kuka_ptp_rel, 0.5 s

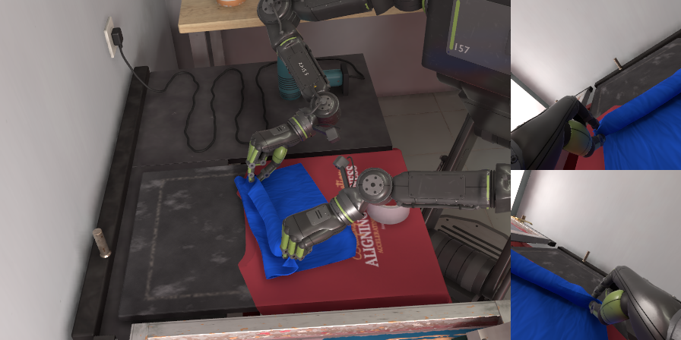R joints 61 61 -100 120 -13 -82 123, 498 -303 42, 55 -9 -83, 71 -47 52, 0, tips 13 40 123, 16 56 125, 7 45 63, -10 43 56, -22 41 51. L joints 69 10 -89 72 -158 37 -118, 621 -96 45, 31 -21 -93, -81 45 -37, 0, tips 16 -33 124, 18 -52 126, 7 -45 63, -10 -43 56, -22 -42 51. Torso joints 396. Camera 1164 428 946, -50 -55 -66, -68 72 -8

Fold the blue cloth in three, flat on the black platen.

R: PTP_REL {A1 0.13, A2 -0.76, A3 -0.72, A4 2.58, A5 4.47, A6 -2.42, A7 0.42}
L: PTP_REL {A1 -0.78, A2 1.35, A3 -0.54, A4 2.70, A5 -0.35, A6 2.29, A7 0.64}
